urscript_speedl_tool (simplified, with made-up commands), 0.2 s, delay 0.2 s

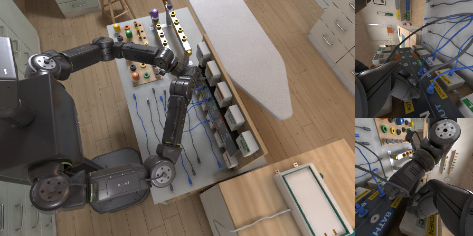R 101 750 514, 70 67 23, -32 0 95, 2, tips 13 29 104, 13 50 106, 6 38 53, -9 36 47, -18 35 43. L 92 832 539, 70 68 24, -33 1 95, 2, tips 11 -28 104, 14 -47 106, 5 -38 53, -8 -36 47, -18 -35 43. Base. Camera 1046, 0 92 40, 100 0 0

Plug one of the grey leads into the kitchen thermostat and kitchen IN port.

right: speedl(in_tool([-0.009, -0.003, 0.011, 0.00, 0.00, 0.00]), a=5)
right: rq_move(255)
right: set_thumb([-0.002, 0.014, -0.007])
right: set_index([0.002, -0.011, -0.006])
right: set_middle([0.000, 0.000, 0.000])
right: set_ring([0.000, 0.000, 0.000])
right: set_little([0.000, 0.000, 0.000])
left: speedl(in_tool([-0.009, 0.005, 0.007, 0.00, 0.00, 0.00]), a=5)
left: rq_move(255)
left: set_thumb([0.000, 0.000, 0.000])
left: set_index([0.000, 0.000, 0.000])
left: set_middle([0.000, 0.000, 0.000])
left: set_ring([0.000, 0.000, 0.000])
left: set_little([0.000, 0.000, 0.000])
set_base([0.000, 0.000, 0.00])
